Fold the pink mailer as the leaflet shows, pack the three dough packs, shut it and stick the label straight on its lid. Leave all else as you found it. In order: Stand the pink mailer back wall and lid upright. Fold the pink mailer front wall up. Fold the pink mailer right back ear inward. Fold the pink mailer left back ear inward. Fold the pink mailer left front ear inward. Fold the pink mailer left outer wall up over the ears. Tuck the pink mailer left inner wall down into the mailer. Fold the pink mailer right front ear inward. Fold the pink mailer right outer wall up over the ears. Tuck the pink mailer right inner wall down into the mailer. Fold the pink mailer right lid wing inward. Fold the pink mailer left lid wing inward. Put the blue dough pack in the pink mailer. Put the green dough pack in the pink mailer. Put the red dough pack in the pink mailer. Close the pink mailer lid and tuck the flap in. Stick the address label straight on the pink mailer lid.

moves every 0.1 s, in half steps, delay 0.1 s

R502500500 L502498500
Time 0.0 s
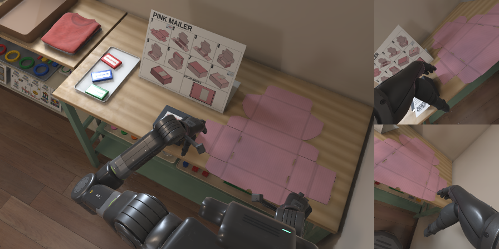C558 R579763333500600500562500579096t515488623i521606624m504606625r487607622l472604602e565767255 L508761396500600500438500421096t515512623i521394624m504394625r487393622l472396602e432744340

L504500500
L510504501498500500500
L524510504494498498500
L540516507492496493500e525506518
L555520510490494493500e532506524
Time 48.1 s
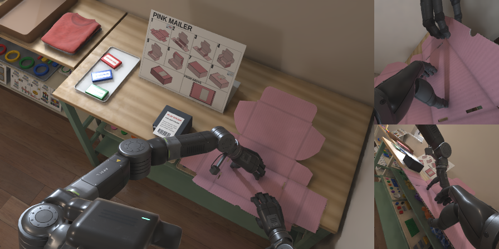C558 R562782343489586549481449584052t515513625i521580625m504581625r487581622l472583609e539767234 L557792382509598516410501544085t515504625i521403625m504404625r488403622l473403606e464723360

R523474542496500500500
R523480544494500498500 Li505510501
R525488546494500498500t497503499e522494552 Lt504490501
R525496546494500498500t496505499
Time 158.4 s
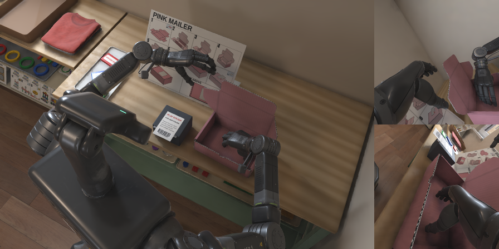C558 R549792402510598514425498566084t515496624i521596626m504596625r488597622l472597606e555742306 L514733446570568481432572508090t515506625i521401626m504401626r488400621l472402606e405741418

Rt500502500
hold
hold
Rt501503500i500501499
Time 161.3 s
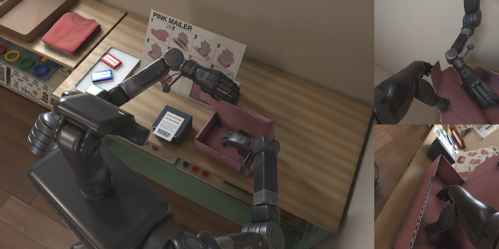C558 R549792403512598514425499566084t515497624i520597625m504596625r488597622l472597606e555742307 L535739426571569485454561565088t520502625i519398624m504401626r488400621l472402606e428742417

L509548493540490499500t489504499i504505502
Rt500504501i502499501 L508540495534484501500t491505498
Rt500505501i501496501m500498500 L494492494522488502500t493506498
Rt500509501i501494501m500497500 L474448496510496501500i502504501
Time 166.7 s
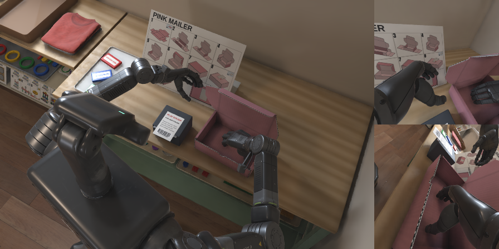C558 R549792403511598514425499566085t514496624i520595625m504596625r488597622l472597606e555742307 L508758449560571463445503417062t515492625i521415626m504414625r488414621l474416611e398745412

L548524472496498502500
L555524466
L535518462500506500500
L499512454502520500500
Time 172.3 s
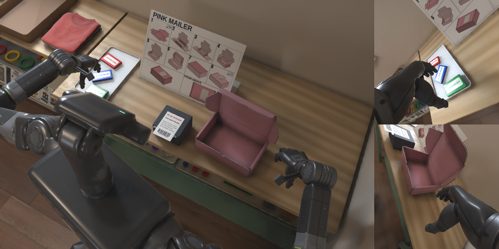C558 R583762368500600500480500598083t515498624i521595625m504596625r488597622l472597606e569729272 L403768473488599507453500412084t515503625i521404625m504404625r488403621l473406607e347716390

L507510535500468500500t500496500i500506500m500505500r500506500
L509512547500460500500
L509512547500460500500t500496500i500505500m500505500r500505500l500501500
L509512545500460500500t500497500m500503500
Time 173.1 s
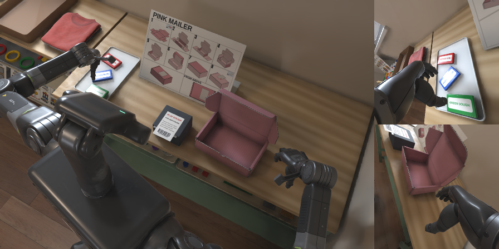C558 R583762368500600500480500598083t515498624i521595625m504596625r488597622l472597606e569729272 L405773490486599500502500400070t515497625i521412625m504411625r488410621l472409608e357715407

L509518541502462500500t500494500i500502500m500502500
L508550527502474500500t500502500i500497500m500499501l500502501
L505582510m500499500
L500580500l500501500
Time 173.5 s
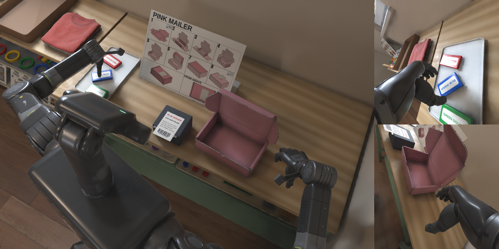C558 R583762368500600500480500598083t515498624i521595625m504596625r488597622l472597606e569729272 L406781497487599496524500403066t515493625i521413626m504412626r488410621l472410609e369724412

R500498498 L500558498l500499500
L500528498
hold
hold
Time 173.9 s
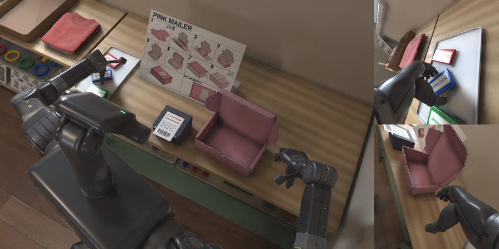C558 R583762368500600500480500598083t515498624i521595625m504596625r488597622l472597606e569729272 L407791497487599497524500403069t515495625i521411626m504411625r488410621l472409609e372731411

hold
L500500498t500499500i500502500m500503500r500503500l500503501
Lt500494500i500508500m500508500r500509500l500509500
Lt500490500i500512500m500512500r500512500l500511500
L500502498t500490500i500512500m500512500r500512500l500510499
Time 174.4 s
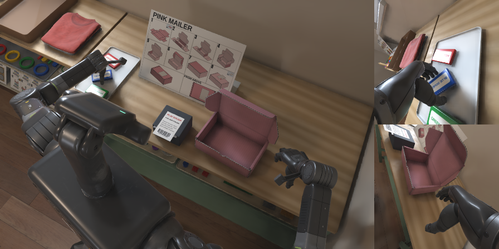C558 R583762368500600500480500598083t515498624i521595625m504596625r488597622l472597606e569729272 L407791497487599497524501403062t515492625i521414625m504417625r488416621l473417610e372731411

L500502498t500491500i500511500m500505500r500505500l500504500
Lt500502500i500505500m500499500r500505500l500504500
Li500502500m500499500
Lt501489498i500506499m500505499r500504500l500504500
Lt502473495i500514497m500509498l500502500
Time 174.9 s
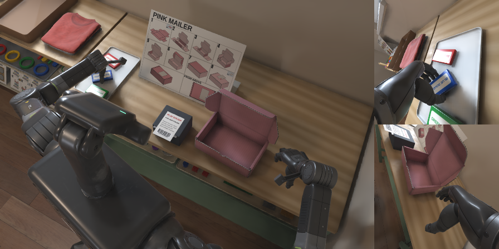C558 R583762368500600500480500598083t515498624i521595625m504596625r488597622l472597606e569729272 L407791497487599498524501403052t515489625i521423626m504422625r488426621l473425609e372731411

Lt503464491i500519496m500511498r500505499
Lt502466491m500510497
L500494498t501465490i500522495m500513497r500506499l500503500
L500462498
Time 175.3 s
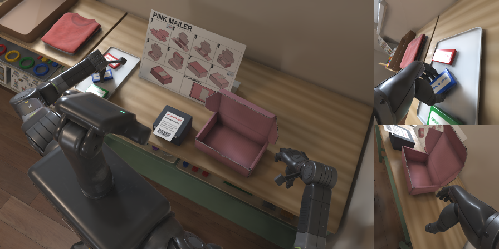C558 R583762368500600500480500598083t515498624i521595625m504596625r488597622l472597606e569729272 L406791497487599498524501403046t516485624i521424625m504424625r488427621l473427609e372731411

L504430494498502500500t501466491e479464510
L530428470500514500500t501468492i499521496e469460506
L560452442500528500500t500470493i499519496m501512497
L576470425500534500500t500473494i500516497m501510497r500502500
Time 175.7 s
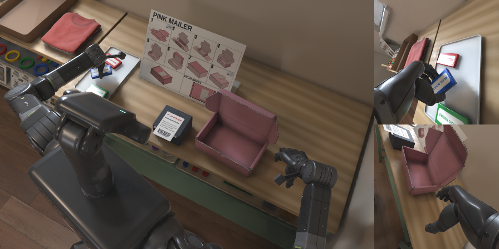C558 R583762368500600500480500598083t515498624i521595625m504596625r488597622l472597606e569729272 L409781495486599497520500402046t516485624i521424625m504425626r487429621l473429609e368725412

L578470426500536500500t499476495i500515497
L580472426498536500500t499478496i500513498m500509498
L580472426498538500500t499479496
L578472428500536500500
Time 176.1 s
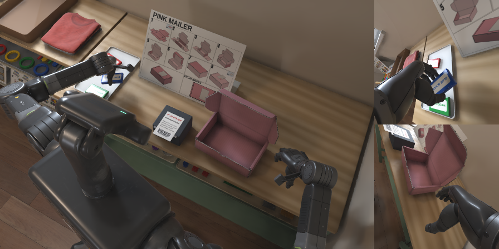C558 R583762368500600500480500598083t515498624i521595625m504596625r488597622l472597606e569729272 L425776480486599501495500400046t515486624i521424626m504425626r487429621l473429609e365723410

L578472426500536500500t500478496i500514497m500509497
L578472428498536500500t500476495i500515497
L578472428498536500500t500475495m500510497
L578474428500536500500t500473495i499516497e523512512
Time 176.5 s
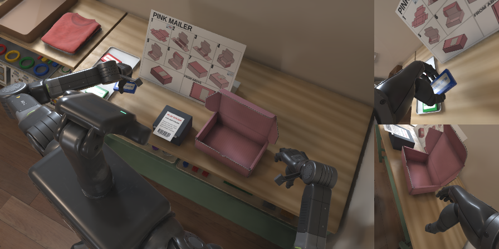C558 R583762368500600500480500598083t515498624i521595625m504596625r488597622l472597606e569729272 L441770465486599505470500405046t515486624i521425625m504425626r487429621l473429609e366723411

L578474426500536500500t500472494
L578474428498536498500r501503500
L580478428498534498500
L581488430500532500500
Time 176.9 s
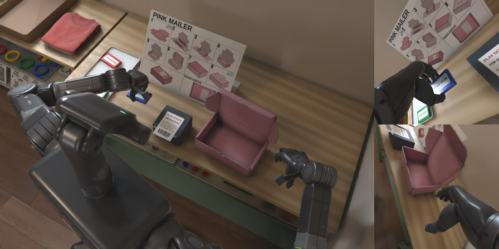C558 R583762368500600500480500598083t515498624i521595625m504596625r488597622l472597606e569729272 L457765451488599508447500415046t515486624i520425626m504425626r487429621l473429609e372727413

L583496432500528500500
L587502432498526500500
L587502434498524498500
L585504436500524498500
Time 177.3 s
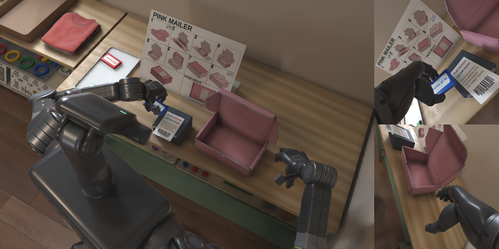C558 R583762368500600500480500598083t515498624i521595625m504596625r488597622l472597606e569729272 L474764437490599510430500428046t515486624i520425626m504425626r488429622l473429609e386737415

L585502434500526498500
L585502432500526500500
L581502438500524500500t501473495
L551500460500516500500
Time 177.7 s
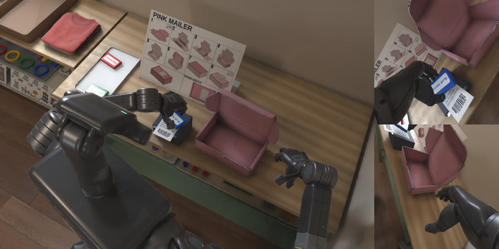C558 R583762368500600500480500598083t515498624i521595625m504596625r488597622l472597606e569729272 L492765424492599512419500442046t515486624i520425626m504425626r488430622l473429609e403745414

L519498485
L498498498
hold
hold
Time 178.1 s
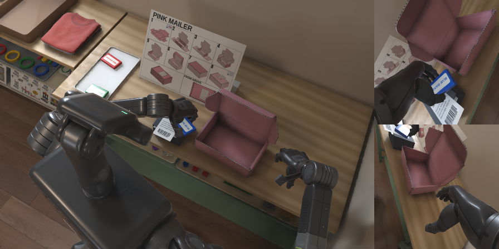C558 R583762367500600500480500598083t515498624i521595625m504596625r488597622l472597606e569729272 L499766419492599512415500448046t515486624i520425626m504425626r488430622l473429609e410747413

hold
L496498502
hold
hold
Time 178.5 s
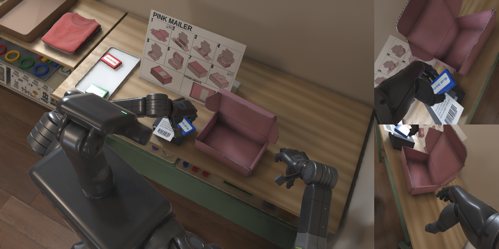C558 R583762367500600500480500598083t515498624i521595625m504596625r488597622l472597606e569729272 L499766419493599512415500448046t515486624i520425626m504425626r488430622l473429609e409747413

hold
L534502480500492500500t501474495i500515497r500503499
L571504461500484500500
L594504449500480500500
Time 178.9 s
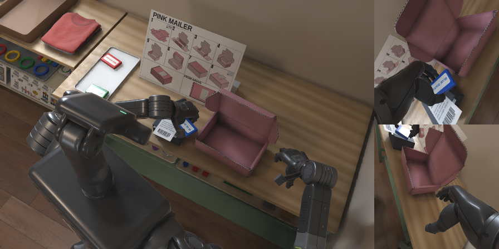C558 R583762368500600500480500598083t515498624i521595625m504596625r488597622l472597606e569729272 L503766416492599511417500445046t515486624i520425626m504425626r488430622l473429609e412747413

L594504449500478500500e617512465
L592504447500478500500e613504460
L590502451502480498500e608498456
L590504451502480498500e602492449
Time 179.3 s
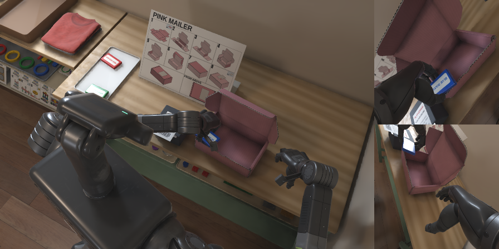C558 R583762367500600500480500598083t515498624i521595625m504596625r488597622l472597606e569729272 L522768406490599510426499433046t515486624i520425626m504425626r488430621l473429609e436751405

L590504451500478500500e600486445
L588504450500480500500e596472455
L588506454500482498500e590454475
L581518484500488498500e572444497
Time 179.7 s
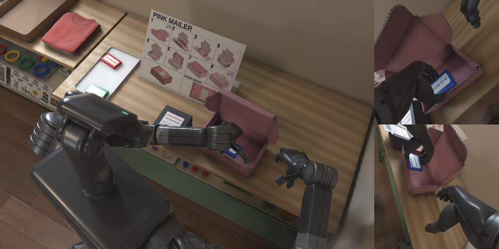C558 R583762367500600500480500598083t515498624i521595625m504596625r488597622l472597606e569729272 L542769396488599509437499423046t515486624i520425626m504425626r488430621l473429609e457748395

L567532515e549446512
L542550525e527462518
L521560518500500498500e513476517
L509568511e505484512
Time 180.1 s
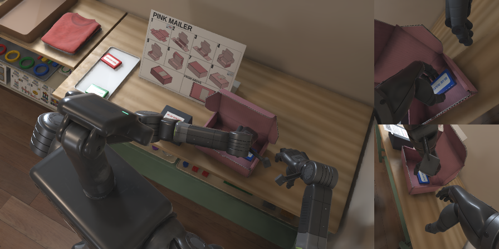C558 R583762368500600500480500598083t515498624i521595625m504596625r488597622l472597606e569729272 L554777397488599509440500420046t515486624i521425626m504425626r488430621l473429609e469737396

L507564509e507482509
L504552506e508484507
L500536502e506488504
L498518502e504494502
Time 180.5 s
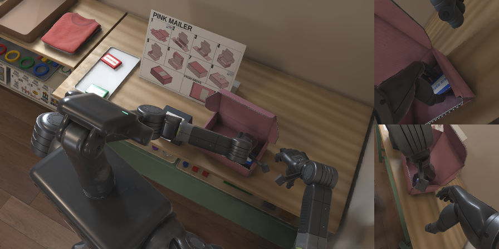C558 R583762367500600500480500598083t515498624i521595625m504596625r488597622l472597606e569729272 L556790399488599509440500420046t515486624i521425626m504425626r488430621l473429609e470734398

L498504500
L496502500t499474495m501510497r500501500
hold
Lt499480497i500511498m501507498
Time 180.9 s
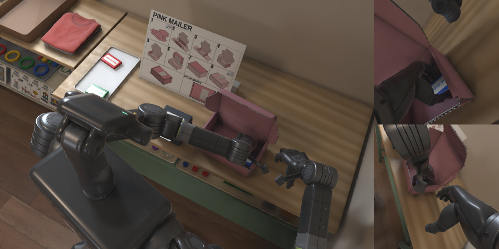C558 R583762367500600500480500598083t515498624i521595625m504596625r488597622l472597606e569729272 L556791399489599509440501420046t515487624i521425626m504425626r487430621l473429609e471733398

Lt500493499i500504499m500502499
L496498500t500501500i500499500m499500500r500499500l500499500e502490506
L496486500t500501500i500498500m499499500l500498500e505478516
L496472500t500501500i500498500m500498500r500497500l500497500e506468523
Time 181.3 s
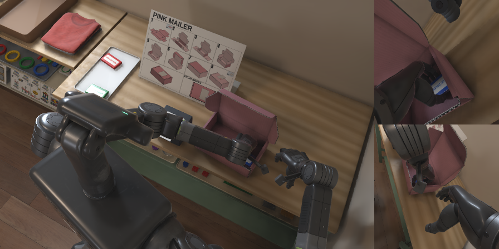C558 R583762367500600500480500598083t515498624i521595625m504596625r488597622l472597606e569729272 L556791399488599509440500420049t515489624i521424626m504424626r488430621l473429609e471732399

L492450497t500501500i500498500m500497500r500497500l500497500e506462529
L488434493t500504500i500494500m500493500r500492501l500493500e502464528
L485430491t500502500r500490501l500490500e500472524
L481430489t499500500e499476520
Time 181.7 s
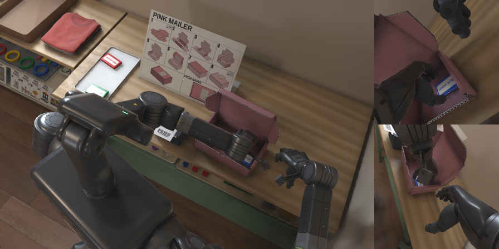C558 R583762368500600500480500598083t515498624i521595625m504596625r488597622l472597606e569729272 L555781398489599509440500420057t515491625i521419626m503419626r487424621l473423609e472725404

L463438481t500498500r500495500l500495500
L442450476500502500500m501500500l500497500
L416470502500510500500
L403484535500518500500
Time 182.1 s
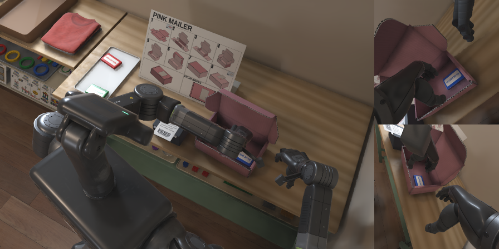C558 R583762367500600500480500598083t515498624i521595625m504596625r488597622l472597606e569729272 L546769394490599509439501421058t515490624i521417626m504417626r487417621l473415609e468722410

L398492555498522502500e396492576
L398492555498522502500e390484570
L398490557500524502500e381490559
L398492555500524502500
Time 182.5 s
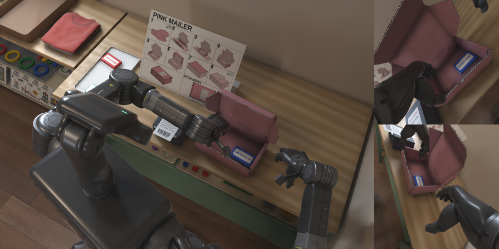C558 R583762368500600500480500598083t515498624i521595625m504596625r488597622l472597606e569729272 L526768405491599510428501431057t515490624i521417626m504417626r487417621l473415609e448721424

L398492555500524500500
L398492555500522500500
L400492557500516500500
L401492559498510500500
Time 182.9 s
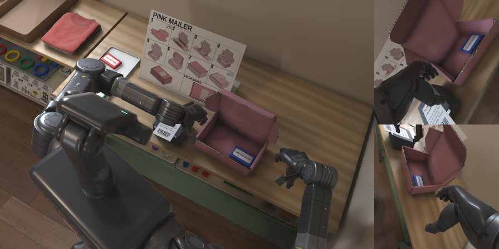C558 R583762367500600500480500598083t515498624i521595625m504596625r488597622l472597606e569729272 L505766416492599512417501444057t515490624i521417626m504417626r487417621l473415609e421718433

L405492561498502502500e382456501
L407494563500494502500e392454494
L409494565500488500500e399456484
L409494565500488500500
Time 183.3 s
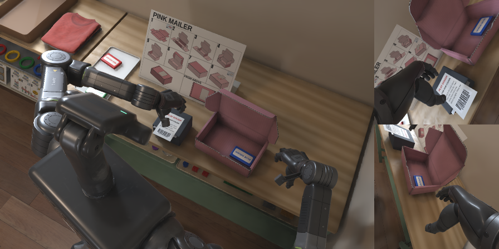C558 R583762368500600500480500598083t515498624i521595625m504596625r488597622l472597606e569729272 L485765429492599512417500444057t515490624i521417626m504417626r487417621l473415609e396710433

L409492567500488500500
L407494565500488500500
L405496565500486500500
L405498559500486500500
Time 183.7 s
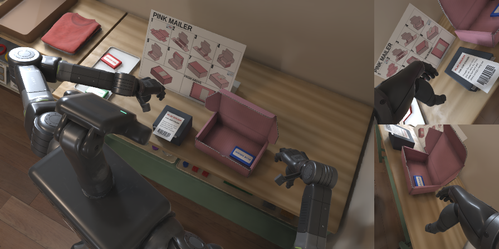C558 R583762368500600500480500598083t515498624i521595625m504596625r488597622l472597606e569729272 L466764443492599511422500437057t515490624i521417626m504417626r487417621l473415609e376701427

L404502555500484500500
L400504553500482500500
L398506551500480502500
L398506551500480502500
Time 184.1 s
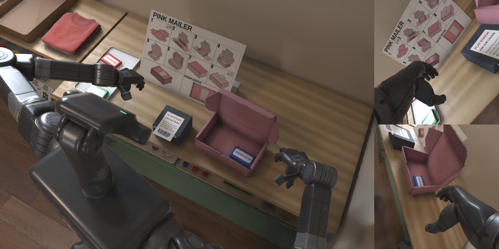C558 R583762368500600500480500598083t515498624i521595625m504596625r488597622l472597606e569729272 L446765454490599510430500428057t515490624i521417626m504417626r487417621l473415609e362692418

L398506549500480500500
L400506549502480500500
L400506551500480500500
L400506551500480500500e478480470
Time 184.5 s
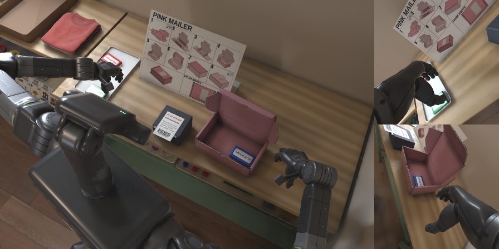C558 R583762368500600500480500598083t515498624i521595625m504596625r488597622l472597606e569729272 L425766464489599508441500419057t515490624i521417626m504417626r487417621l473415609e353684410

L402504549500482500500
L415504542502484500500
L442502528500488502500
L473500514
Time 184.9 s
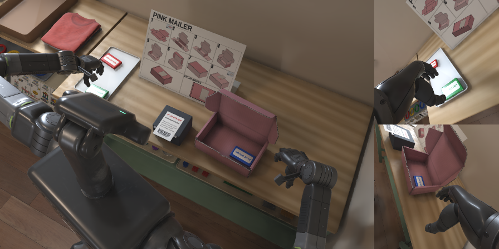C558 R583762368500600500480500598083t515498624i521595625m504596625r488597622l472597606e569729272 L406768473488599507452500412057t515490624i521417626m504417626r487417621l473415609e350680404

L494498506
L500498500502500500500
hold
hold
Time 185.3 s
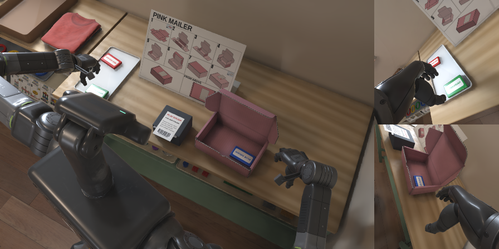C558 R583762368500600500480500598083t515498624i521595625m504596625r488597622l472597606e569729272 L404768474488599507453500412057t515490624i521417626m504417626r487417621l473415609e349679404

hold
hold
L504498498
L506498498
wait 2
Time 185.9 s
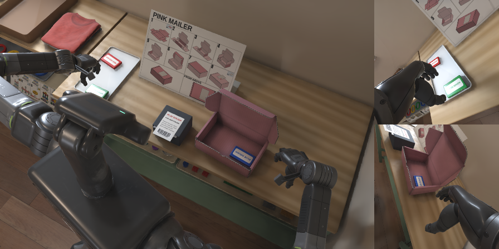C558 R583762368500600500480500598083t515498624i521595625m504596625r488597622l472597606e569729272 L404768474488599507453500412057t515490624i521417626m504417626r487417621l473415609e349679404

hold
L504534500t500502500i500498500m500498500r500498500l500498500
L506570502
L506590502r500498500
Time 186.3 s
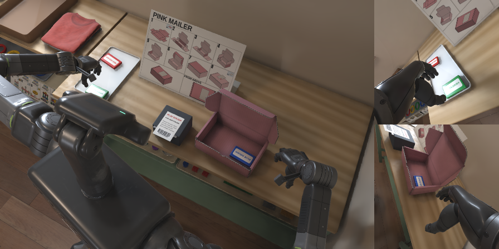C558 R583762367500600500480500598083t515498624i521595625m504596625r488597622l472597606e569729272 L405773474488599507453500412059t515490624i521416626m504416626r487416621l473413609e350680405

L506584504
L504562500
L502538500
L504514506
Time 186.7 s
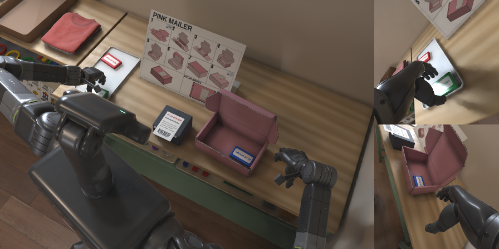C558 R583762368500600500480500598083t515498624i521595625m504596625r488597622l472597606e569729272 L405788475488599507453500412061t515491624i521415626m504415626r487414621l473413609e355687412

L509502513
L511496517
L511498517
L511498517
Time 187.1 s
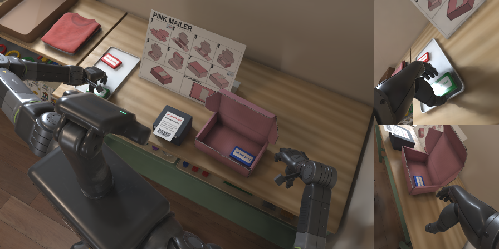C558 R583762368500600500480500598083t515498624i521595625m504596625r488597622l472597606e569729272 L407790478488599507453500412062t515493624i521415626m504415626r487414621l473413609e357690414

L511498517
L507506513t500498500
L504512504t500497500
L500510498
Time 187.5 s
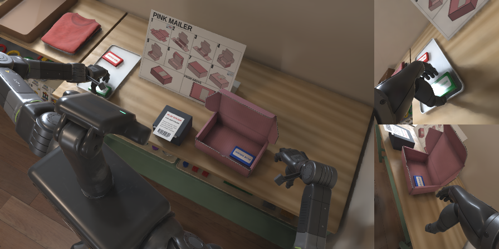C558 R583762368500600500480500598083t515498624i521595625m504596625r488597622l472597606e569729272 L409790481488599507453500412063t514494624i521415626m504415626r487414621l473413609e359691415

L498508498t501496500
hold
Lt502496501
Lt502497501i500502500m500503500r500503500l500503500
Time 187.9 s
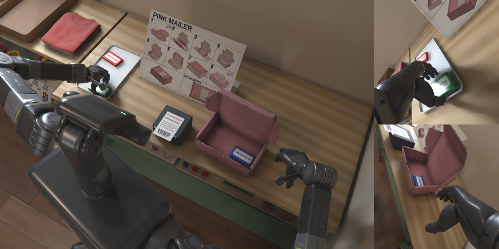C558 R583762367500600500480500598083t515498624i521595625m504596625r488597622l472597606e569729272 L409791480487599506453500412062t514493624i521415626m504415626r487414621l473413609e359692416

L496508498t502498501i500508500m500509500r500509500l500508500
L494508494t502500500i500511500m500512500r500512500l500512500
L493508491t502497500i501500500m500500499r500505500l500504500
L493508491t502483499i500505499m500502499r500503500l500503500
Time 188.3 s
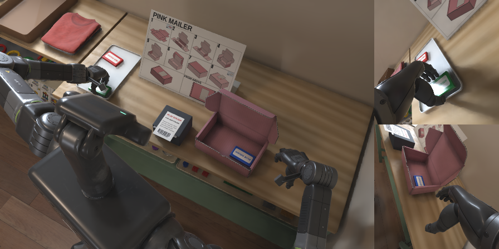C558 R583762367500600500480500598083t515498624i521595625m504596625r488597622l472597606e569729272 L408790480487599506453500412051t513491624i521424626m504425626r487424622l473423609e359691415

Lt503470495i500512498m500506498r500503500l500503500
Lt504462491i499519496m500511498
hold
Lt505464490i499519496m500512497r500503500l500502500
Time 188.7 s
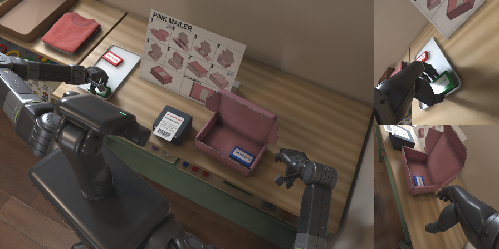C558 R583762367500600500480500598083t515498624i521595625m504596625r488597622l472597606e569729272 L408791478487599506453500412046t513485624i521423625m504423625r487427622l473426609e358691415

L498504502i500520496
L500494504r500502500
L502476504t504465491r500505499
L508440499t503467491i499519496
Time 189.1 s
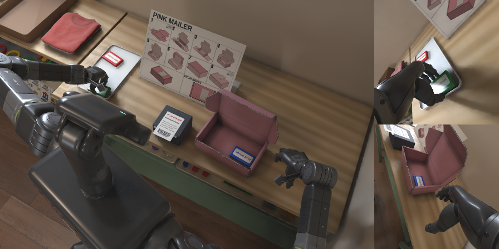C558 R583762368500600500480500598083t515498624i521595625m504596625r488597622l472597606e569729272 L408790479487599506453500412045t514483624i521424625m504424625r487428622l473427609e358691415

L517416485t503473492m500511498l500503500
L544422469500508500500t502480496i499512498m500508499l500504500
L570450453500514500500t502485497i500509498m500507499r501502500
L584468446500518500500t501489498i500507499m500505499
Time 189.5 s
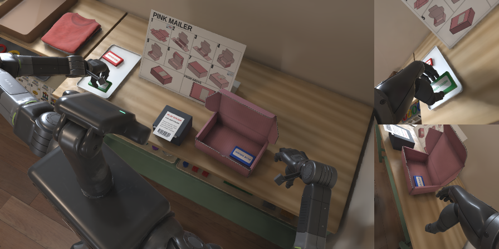C558 R583762368500600500480500598083t515498624i521595625m504596625r488597622l472597606e569729272 L414776475488599507450500413038t514480624i521427625m504427625r487431621l473430609e354686411

L590474445500518500500t501492499i500505500m500504500
L590476447500518500500t501494500i500503500m500503500
L590476445500518500500t501495499
L588474444498518500500t500502500i500498500m500498500r499495500l500494500
